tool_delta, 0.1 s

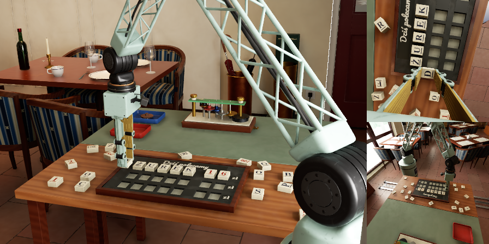R -211 613 1413, -2 100 3, -29 2 -96, 43. Base. Camera 690, -1 33 94, 100 2 0

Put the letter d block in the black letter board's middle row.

R523513506498503501491 B500500500
